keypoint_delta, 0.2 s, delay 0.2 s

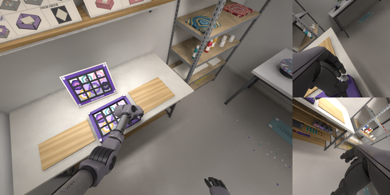R 323 774 -83, 16 99 -3, 3 3 100, 96, tips 15 -12 123, 26 105 124, 5 106 125, -16 106 122, -40 102 103. L -59 890 381, 0 100 -1, -84 0 -54, 17, tips 13 -30 124, 22 -63 126, 5 -62 125, -12 -43 56, -28 -40 51. Base. Camera 956, 0 85 53, 100 0 0

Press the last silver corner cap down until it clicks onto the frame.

Rt500500500r500500500 L500497499511500509491500496t502493500i498511499m500500500r501503511l501502509 B500500500
